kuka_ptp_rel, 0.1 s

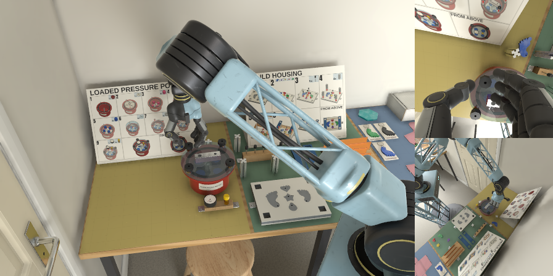R joints -12 54 -48 91 46 57 83, 750 -236 162, -1 0 -100, -69 -72 1, 42, tips 0 -31 176, 30 27 177, 0 34 178, -30 27 177. Torso joints 559. Camera 137 536 974, 43 -64 -64, -85 -53 -4

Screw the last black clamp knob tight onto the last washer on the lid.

PTP_REL {A1 1.01, A2 -0.56, A3 1.45, A4 -0.03, A5 -0.82, A6 -0.48, A7 -9.22}
GRIP(40.5)
SET_middle({middle_x 0.0, middle_y -0.9, middle_z 0.6})
